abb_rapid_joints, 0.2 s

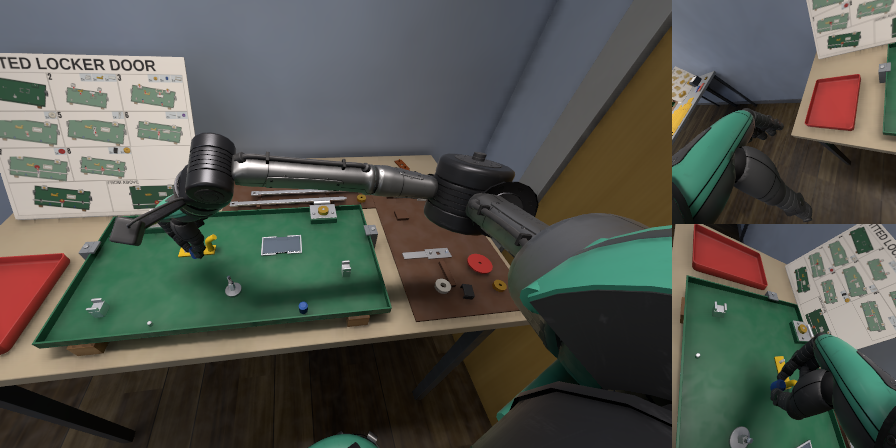R joints 74 33 -74 108 49 -71 42, 501 7 119, 1 0 -100, 86 51 0, 4, tips 15 33 124, 16 59 126, 7 45 63, -10 43 56, -22 42 51. L joints 70 106 -49 131 78 -73 51, 399 399 260, 1 0 -100, -94 -34 -1, 96, tips 15 12 123, 21 -106 124, 4 -106 125, -13 -107 122, -28 -104 102. Torso joints 266. Base. Head -30 40. Camera 118 -42 497, 60 -38 -70, -49 -87 5
T_ROB_R: MoveAbsJ [74.0,33.0,-73.8,107.7,49.1,-70.7,42.3], vmax, fine, tool0;
T_ROB_R: g_MoveTo 3.8;
T_ROB_R: Set_thumb [15.1,33.3,124.2];
T_ROB_R: Set_index [15.6,59.2,125.8];
T_ROB_R: Set_middle [6.5,44.9,62.7];
T_ROB_R: Set_ring [-10.0,43.3,55.8];
T_ROB_R: Set_little [-21.9,41.8,50.7];
T_ROB_L: MoveAbsJ [70.1,105.7,-49.0,130.8,77.6,-72.8,51.3], vmax, fine, tool0;
T_ROB_L: g_MoveTo 96.0;
T_ROB_L: Set_thumb [15.1,12.0,123.1];
T_ROB_L: Set_index [21.1,-105.7,124.2];
T_ROB_L: Set_middle [4.0,-106.2,125.3];
T_ROB_L: Set_ring [-12.5,-106.9,121.5];
T_ROB_L: Set_little [-28.1,-104.4,102.2];
Set_torso [265.8];
Set_base [0.0,0.0,0.0];
Set_head [-29.7,39.6];

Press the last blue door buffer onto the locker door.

T_ROB_R: MoveAbsJ [74.7,27.3,-75.9,107.3,48.2,-71.2,43.1], vmax, fine, tool0;
T_ROB_R: g_MoveTo 0.0;
T_ROB_R: Set_thumb [16.2,42.5,121.3];
T_ROB_R: Set_index [17.0,48.8,122.7];
T_ROB_R: Set_middle [6.4,44.1,63.4];
T_ROB_R: Set_ring [-9.9,42.7,55.9];
T_ROB_R: Set_little [-21.4,41.5,51.0];
T_ROB_L: MoveAbsJ [70.0,105.7,-49.2,130.9,77.4,-72.5,51.4], vmax, fine, tool0;
Set_torso [267.2];
Set_base [-0.1,0.0,0.0];
Set_head [-29.6,39.6];
